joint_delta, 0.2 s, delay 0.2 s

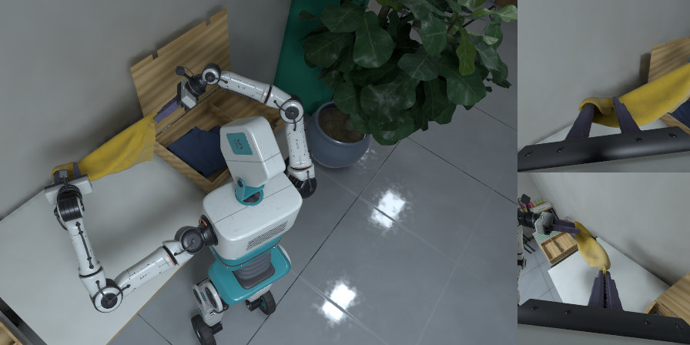R joints 150 3 -123 64 -3 59 -14, 463 153 1362, 18 72 -67, 86 -44 -25, 3. L joints 123 100 -74 106 101 -75 4, 440 497 1293, 87 -16 -46, -14 -99 8, 44. Torso joints 377. Base. Camera -505 532 2528, 42 -40 -82, -54 -83 13

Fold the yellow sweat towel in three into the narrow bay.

R484484503455495517646497 L521493552443564358590526 T498 B500500500
